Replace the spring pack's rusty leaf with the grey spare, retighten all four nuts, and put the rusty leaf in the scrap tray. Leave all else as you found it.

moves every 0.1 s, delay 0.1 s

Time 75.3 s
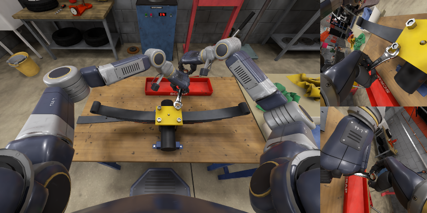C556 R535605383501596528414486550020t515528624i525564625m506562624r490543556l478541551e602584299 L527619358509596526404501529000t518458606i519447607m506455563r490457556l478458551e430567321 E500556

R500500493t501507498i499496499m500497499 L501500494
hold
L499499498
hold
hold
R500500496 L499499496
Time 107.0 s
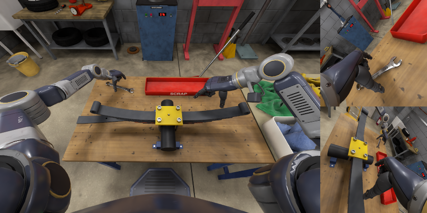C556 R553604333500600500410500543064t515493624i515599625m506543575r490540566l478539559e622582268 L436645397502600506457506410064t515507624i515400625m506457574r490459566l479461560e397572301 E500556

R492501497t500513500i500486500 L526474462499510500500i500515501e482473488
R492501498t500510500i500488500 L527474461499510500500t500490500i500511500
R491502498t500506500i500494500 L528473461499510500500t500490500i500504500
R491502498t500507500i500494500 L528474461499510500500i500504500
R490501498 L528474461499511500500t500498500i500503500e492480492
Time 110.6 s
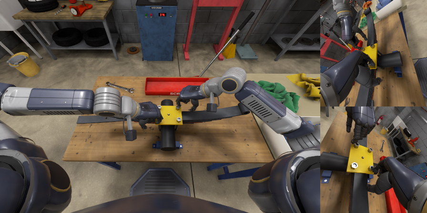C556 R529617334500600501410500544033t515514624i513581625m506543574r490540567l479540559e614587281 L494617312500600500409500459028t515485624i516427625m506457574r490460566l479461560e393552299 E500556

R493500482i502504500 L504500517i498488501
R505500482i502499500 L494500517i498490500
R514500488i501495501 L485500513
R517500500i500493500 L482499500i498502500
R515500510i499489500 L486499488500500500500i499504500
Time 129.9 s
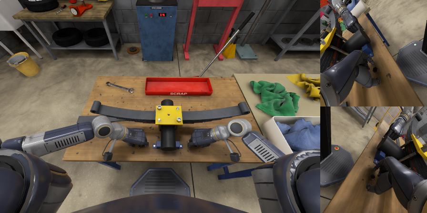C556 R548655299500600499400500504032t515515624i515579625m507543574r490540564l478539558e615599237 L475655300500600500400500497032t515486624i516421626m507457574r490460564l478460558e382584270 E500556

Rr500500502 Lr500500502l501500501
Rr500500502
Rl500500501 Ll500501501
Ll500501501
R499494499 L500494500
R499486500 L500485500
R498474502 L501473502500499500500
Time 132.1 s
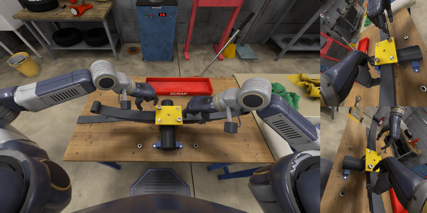C556 R536611315500600500410500543032t515515624i515579625m507543574r490540566l479539559e621586266 L488611331500600500409500459032t515486624i516421626m507457574r490460566l479461560e390563296 E500556

hold
hold
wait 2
L499500498
hold
hold
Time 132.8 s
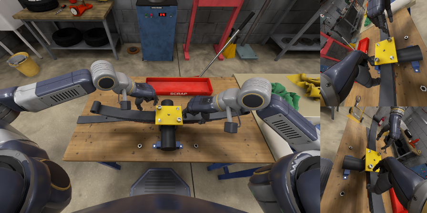C556 R536611315500600500410500543032t515515624i515579625m507543574r490540566l479539559e621586266 L487611331500600500409500459032t515486624i516421626m507457574r490460566l479461560e390563295 E500556

hold
R499505498 L500505500
R499511497 L501510500
R499512498 L501512500
R500511498 L500511500500499500500
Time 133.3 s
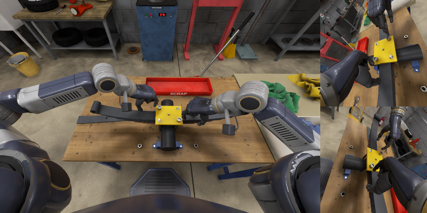C556 R535615314500600500410500543032t515515624i515579625m507543574r490540566l479539559e620589264 L488615332500600500409500459032t515486624i516421626m507457574r490460566l479461560e390565296 E500556

R500508499e501503495 L499508499
R499504500e501499500 L500504498
R494502503 L504502493
R490500506 L509500489
R489499506 L510500491
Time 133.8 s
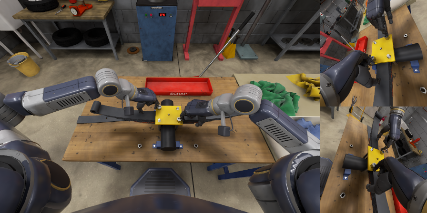C556 R533617316501600500410500543029t515515624i516573625m507543574r490540566l479539559e619589266 L489617330500600500409500458030t515486624i515424626m507457574r490460566l479461560e391567296 E500556

R488500505i499507500 L511500493i499497500e505497508
R487500501i500510501 L510500498i499495500
R487500496i500512501 L510500502i499493500
R488500487i501512501 L508500509i499491500
R493500481 L504499516i498489500
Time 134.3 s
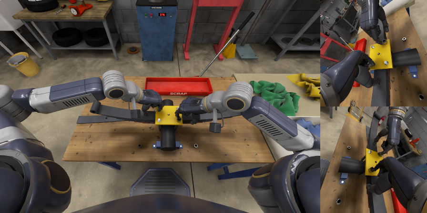C556 R529617317500600500410500544034t515514624i513583625m507543574r490540566l479539559e617589271 L495617328500600500409500459029t515486624i516427625m507457574r490460566l479461560e394566300 E500556

R505500483i502499500 L494499518i497489500
R514500490i501496500 L484499516i497491500
R516500501i500493500 L481500503500499500500i497501499
R514500510i499490500 L484500489i498505500
R506500517i497490500 L496500482i500507500e492498492
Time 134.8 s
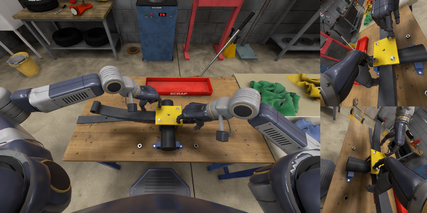C556 R533617312500600499409500541036t515514624i521586626m507543574r490540566l479539559e620590264 L490617332500600500409500458036t515486624i512413625m507457574r490460566l479461560e392567297 E500556

R498500521i494490499 L508500482i502507500e501496502
R493501517i493493499 L519501491i502504500
R491501511i492498499e496499516 L521501505i501502500
R495500502i492503500e499499505 L513501515i501500501
R502500495i493507500e503500491 L501500520
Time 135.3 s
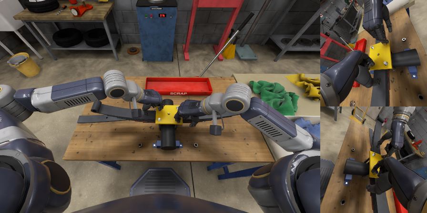C556 R527617314500600499409501541028t515514624i517570625m507543574r490540566l479539559e617590273 L496617330500600499409500459030t515485624i516425625m507457574r490460566l479461560e396566302 E500556

R510500494501503500500i494509500e506500481 L489500517i498495501
R516500497i495507500 L481500509
R517499506i496503500 L481500495i498505500
R513499516 L488499484i500507500
R502499520 L501500481i502508500
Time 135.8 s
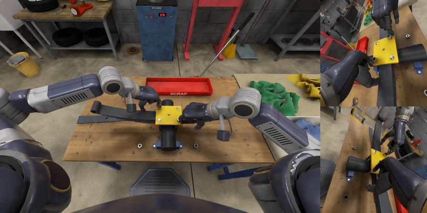C556 R534617314500600500409500542030t515514624i514575625m507543574r490540566l479539559e620589264 L489617332500600500409500458033t515486624i513419626m507457574r490460566l479461560e391567297 E500556

R490500515i497506500 L511500485i502505499
R483500504i498508500 L517500495e511497514
R482499492i498507500 L516500505i501496500
R490499483i499505499 L507500513i500490501
R500499481 L499500519i499485502
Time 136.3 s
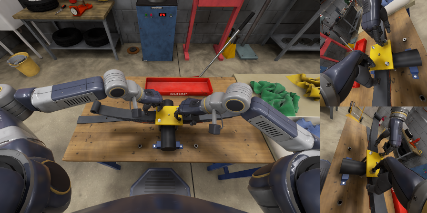C556 R528617315500600500410500543035t515514624i512585625m507543574r490540566l479539559e618589272 L496617329500600499409500459025t515486624i517433624m507457574r490460566l479461560e395566301 E500556

R504500488i501496500 L496500517i498483502
Ri501494500 L496500515i496482502
Ri502493500 Li495480501
Ri502496500 Li494479500
R499500502 Li492481499
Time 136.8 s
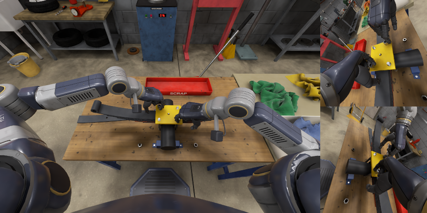C556 R529617312500600500410500543033t515514624i514580625m507543574r490540566l479539559e618590269 L495617333500600500408500460035t515485624i518413626m507457574r490460566l479461560e396567302 E500556

hold
Ri500501501 L498499499i499507500
Ri499502501 L498498499i502511501
L498499502i502511501
R500500500i499501500
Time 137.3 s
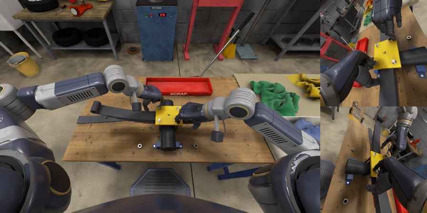C556 R529617311500600500410500543032t515514624i515579626m507543574r490540566l479539559e618590268 L494617335500600500409500459034t515486624i514417625m507457574r490460566l479461560e396567301 E500556

hold
hold
hold
R509500500i499502500 L491500498
R517500501 L484500497
R515499509 L486499489e488498487
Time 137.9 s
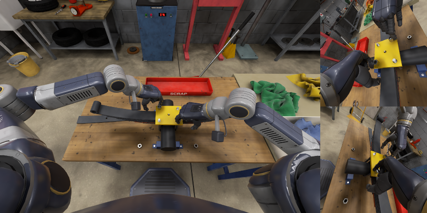C556 R531617311500600500409500542033t515514624i516582626m507543574r490540566l479539559e619590264 L491617335500600500409500458032t515486624i515421626m507457574r490460566l479461560e393567298 E500556

R508499518i498498499e501495506 L494499483e492496492
R496500518e498495518 L506500486
R486501512i498506499 L514500492
R482500500 L517500500i501496500
R484500487i499510501 L515500509i500489500
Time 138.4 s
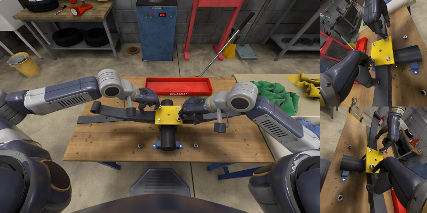C556 R531617318500600500410500543030t515514624i514574624m507543574r490540566l479539559e618588271 L492617329500600500409500458026t515486624i515432625m507457574r490460566l479461560e393566299 E500556

R494500480i501506501 L506500516i499482501
R507500481i502500501 L497500518i498474502
R517500492i502497500 L489501513i496469503
R519500504i501496500 L487503501i497470501
R513499514i499495500 L492501489i498483499e491498490
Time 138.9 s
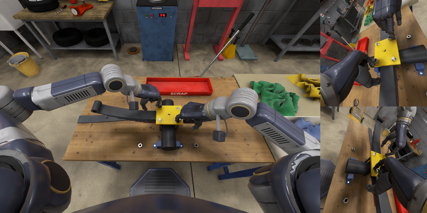C556 R531617311500600500410500543035t515514624i516585626m507543574r490540566l479539559e620589266 L491617335500600500409500459032t515485624i515421625m507457574r490460566l479461560e394567300 E500556

R504499519i498496500 L499499482i500504500e495495495
R492500516i498502500 L509499485i502512501
R483500507i497505500 L518499490i504515501
R482500493i497510500 L520500495i504513501
R488499481i498510500e499499505 L517500500i504507500
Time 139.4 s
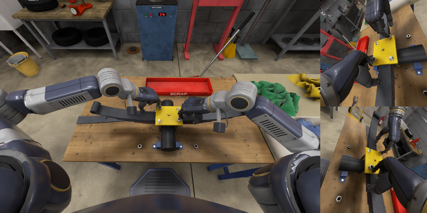C557 R531617317500600500410500543029t515514624i515573625m507543574r490540566l479539559e619588269 L491617331500600501410500456033t515486624i513418625m507457574r490460566l479461560e393566297 E500556

R501498478 L507499503
R513498483 L494499505
R517499495i501494501 L487499500i502501500
R517500507i501489501 L485500492i502501500
R509500517i499489500 L493500486i501500500e491496491
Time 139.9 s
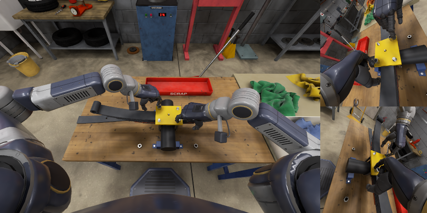C556 R532616311500600500409500542036t515514624i517586626m507543574r490540566l479539559e620588264 L490617334500600500409500458030t515485624i516424625m507457574r490460566l479461560e392567297 E500556

R500500522i498493499 L503500485i499498500e499496499
R489501515i498500500 L512500491i498497500e505499507
R482500503i499504500 L517500499e511500514
R484499490i499505500 L514500507i499492501
R492499480i501505500 L508500516i498485502
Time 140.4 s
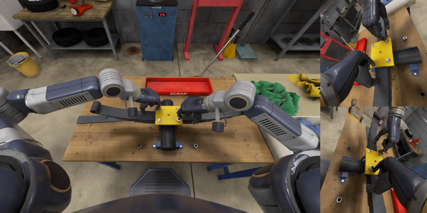C556 R530616317500600500410500543030t515514624i514575625m507543574r490540566l479539559e618588271 L493616329500600499409500458026t515485624i516433624m507457574r490460566l479461560e393566299 E500556

R505500481 L497500518i497478502
R516501490i502496500 L489500519i496472502
R518501503i501497500 L491503515i496470501
R515501511 L496502510
R510500511i499501501e503495498 L498500505i500503500
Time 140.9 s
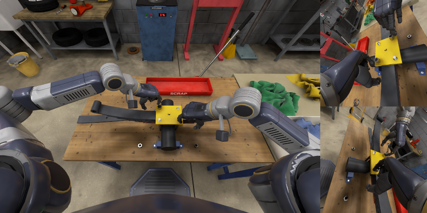C556 R533616313500600500410500543031t515514624i516577625m507543574r490540566l479539559e620588264 L491617337500600500409500459036t515485624i514411625m507457574r490460566l479461560e394567299 E500556

R505500507 Li501511501
R502499503
Ri500501499 Li501506500
hold
Ri500501500
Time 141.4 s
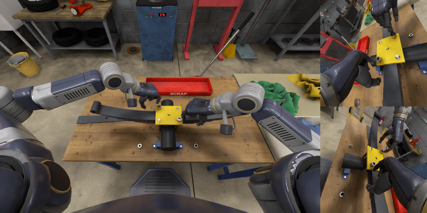C556 R536616316500600500410500543032t515514624i515579625m507543574r490540566l479539559e621587264 L490617337500600500409500458032t515486624i515420625m507457574r490460566l479461560e394567299 E500556

hold
R499500499
L500499498
L501499496
L501499495
hold
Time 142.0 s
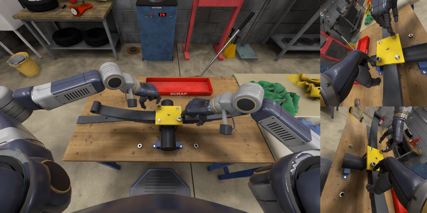C556 R535617316500600500410500543032t515514624i515580626m507543574r490540566l479539559e621587264 L491617337500600500409500459031t515485624i515421625m507457574r490460566l479461560e394567299 E500556

hold
hold
L495500493
L491500486e491497490
L496500480
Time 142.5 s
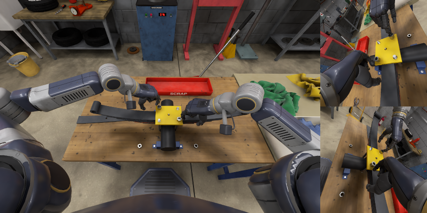C556 R535617316500600500410500543032t515514624i515580626m507543574r490540566l479539559e620587264 L489617333500600500409500458031t515485624i515421625m507457574r490460566l479461560e391566297 E500556

L506501477
L514501484
L519500495
L516500508i500495501
L508500517i500495501
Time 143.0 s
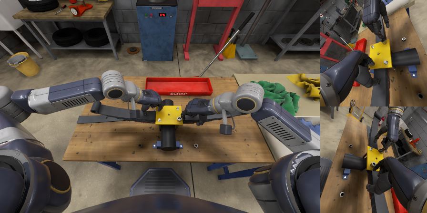C556 R535616316500600500410500543032t515514624i515580626m507543574r490540566l479539559e620587265 L495617329500600499409500459029t515485624i516425625m507457574r490460566l479461560e395567301 E500556

L495499518i499493501e500497501
L484499514i498496500
L480500502i498502499
L482499489i498506499
L493499481i500509500
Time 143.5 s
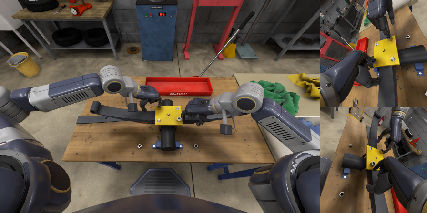C556 R535616315500600500410500543032t515514624i515580626m507543574r490540566l479539559e621587264 L490617332500600500409500458036t515486624i512413625m507457574r490460566l479461560e392566296 E500556

L506499480i502510500
L516499487i502505500
L519500500
L514500512i501497500e512497514
L503500519i500495501
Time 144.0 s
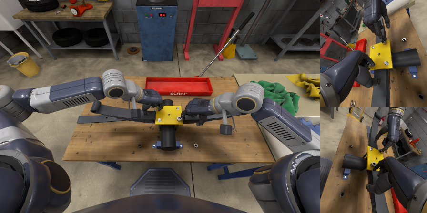C556 R535616316500600500410500543032t515514624i515580626m507543574r490540566l479539559e620587265 L496617329500600499409500459028t515486624i517428625m507457574r490460566l479461560e395566302 E500556

L490499517i498492501
L480499513i498492501
L478501501i497502500
L484500486i498508500
L498499479i499509499
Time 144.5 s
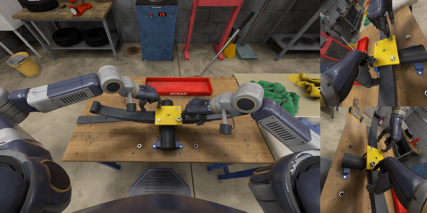C556 R535617315500600500410500543032t515514624i515580626m507543574r490540566l479539559e621587263 L489616331500600500409500458034t515486624i513417626m507457574r490460566l479461560e391566296 E500556

L511499481i501506499
L518499494e511496514
L517500507i501500500
L508500515i500497501
L496500518i499495501
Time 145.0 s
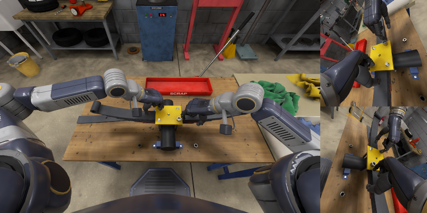C556 R535617316500600500410500543032t515514624i515580626m507543574r490540566l479539559e620587264 L496616330500600499409500459031t515485624i516423625m507457574r490460566l479461560e395566302 E500556

L484500514i499497501
L479500503
L483499490i500504500
L492499481i501504500
L505500482i501503499e499497500
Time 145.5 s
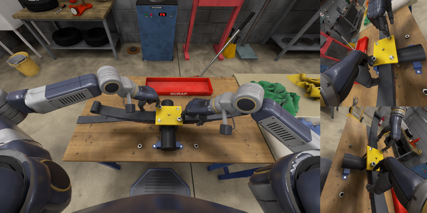C556 R536616315500600500410500543032t515514624i515580626m507543574r490540566l479539559e621587264 L490616330500600500409500458031t515486624i514421626m507457574r490460566l479461560e391566296 E500556

L514500489
L517500500i500499500
L514500510
L503499516i499496500
L493499519
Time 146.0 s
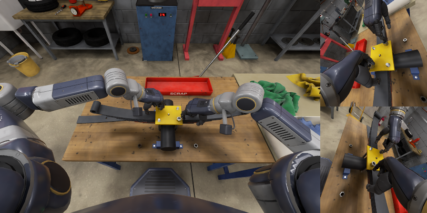C556 R535616316500600500410500543032t515514624i515580626m507543574r490540566l479539559e620587264 L496616331500600499409500459033t515486624i516418626m507457574r490460566l479461560e395566302 E500556

L491500517
L495501512i500503500
L499500506
Li500501500
hold
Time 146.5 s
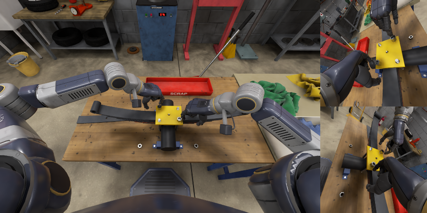C556 R535616316500600500410500543032t515514624i515580626m507543574r490540566l479539559e621587264 L494616337500600500409500458032t515486624i515420625m507457574r490460566l479461560e396567302 E500556

hold
R497500502500508500500t500504500i500495500 L502500501t500496500i500504500
R495500504500517500500t500505500 L506500502500501500500t500495500i500510500
R492499504500519500500i500494500 L508499500500502500500i500505500e507497507
R489499504500519500500t500504500i500494500 L507499498500502500500t500496500i500504500
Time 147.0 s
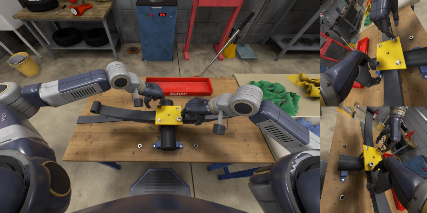C556 R534617317500600500418500557027t515518624i515575626m507543574r490540566l479539559e620588265 L496617337500600499409500459025t515482624i515426625m507457574r490460566l479461560e397567303 E500556

R487500503500520500500t500504500 L506500497501502500500t500496500i500503500
R486500502500520500500 L506500496500502500500t500496500
R486499501501519500500t500499500i500498499 L506499496500502500500t500498500
R486499500501519500500t500504499i501494498m500500499r500500499 L505499496t500493499i501506499m500500499r500500499l500500498
R486499497500520500500t500502500i500499500m499500500r499500500 L504499495500502500500t500498500i500501500m499500500r500500501l500500499
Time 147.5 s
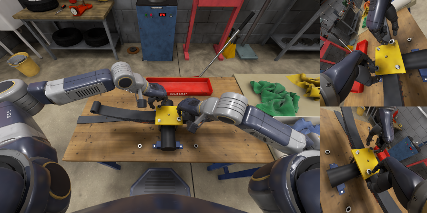C556 R526617319500600500447500585020t515521624i515569625m507543574r490540566l479539559e612593279 L500617336500600500407500463018t515477624i515431625m507457574r490460565l479461560e400566306 E500556

R487499496500519500500t500503500i500497500r499500500 L502500494t500494499i501505499m500500499r500500499
R492499497500511500500t500506499i500495499m500500498r500500498l500500498 L501500496t500502501i500497501m500500501r500500501l500500501
R497500498500504500500t499500500i499502500m500501500r501500500l501500500 Lt500502500
Rm500500501l500500501 Li499497501
hold
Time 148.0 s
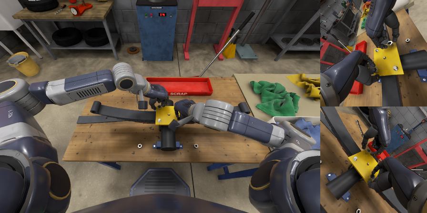C556 R523617318500600500464500593016t515525624i515568625m506544574r490540565l479539559e605595287 L501617334500600500407500464017t515476624i515430626m507457574r490460566l478461560e401566306 E500556

Rt500502500i500497500m500500501 Lt500495500i500505500
Rt500504500i500496500 Li500506500
Ri500496500 Li500506500
Rt500504500i500496500 Lt500496500i500506500
Ri500496500 Lt500496500i501506500
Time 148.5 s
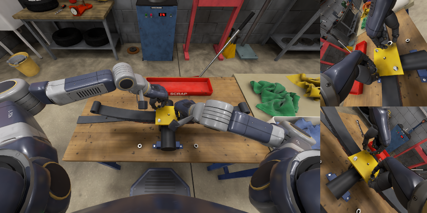C556 R523617318500600500464500593012t515528624i515566625m506543574r491540566l478539560e605595287 L501617334500600500407500464009t515471624i515436626m507457574r490460566l478461560e401566306 E500556

Rt500503500i500496500 Lt500496500i501507500
Rt500503500i500495500 Lt500500499i500503499
Rt500503500i501495500 Lt500496499i501507498m500500499r500500499l501500499
Rt500501500i500498499 Lt501491497i502510496m500500497r500500497l501500497
Rt501505499i501495498m500500498r499500499l501500499 Lt501488497i502513496
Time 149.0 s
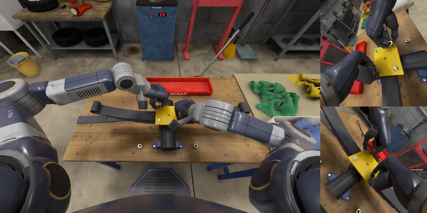C556 R523617318500600500464500593007t515530624i516561626m506544575r491540566l478539560e605595287 L501617335500600500407500464006t515469624i516439626m507457573r490460565l479461559e401566306 E500556

Rt501509497i501491496m500500497r500500497l501500497 Lm500500497r500500497
Rt501511497i502490497 Lm500500497r500500497l501500497
R500499499500497500500t501511497i502490497m500500497r500500497 L499499498500498500500m500500497
R500499499500482500500m500500497r500500497l501500497e516491486 L500500498500483500500m500500497r500500497e502517498
R500500499500466500500m500500497 L500500498500467500500m500500497r500500497l500500498e509536498
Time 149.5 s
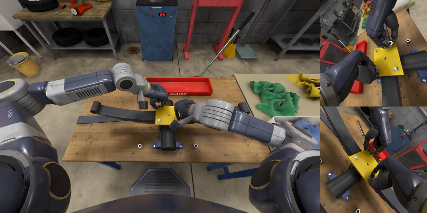C556 R523617318500600500453500588006t515532624i516561625m506544570r490540562l479539556e608593285 L501617334500600499411499455005t515468624i515440626m507457569r491460561l480461555e401569305 E500556

R500500498500458500500m500500497r500500497e527475480 L500499499501458500500e517532504
R500499498500454500500m500500497r500500497l500500498 L500499499501453500500m500500497r499499497l500499498
R500499499500457501500 L500499499501456500500
R500497499500468502500i501489497m500500497r499501498l500501498 L500497499500468500500m500500497
R500495499500481501500 L500495499500480500500m500499498r500499499l500499499e519497512
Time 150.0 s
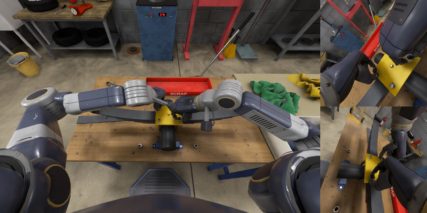C556 R523616318500600500405500532006t515532624i516561625m506544566r491540558l479539553e616583280 L500616334500600499466500406005t515468624i515440626m507456565r490460557l479460552e413579311 E500556

R499493499500492500500 L500493499e510495507
R499491499500498500500t502509497m500501498r500501499l500501499 L500490499e505495504
R499488499 L500487499m500499499r500498499l500499499
R499488498 L500488498500500500500
Rt502510497m500500499r500501499l500501499
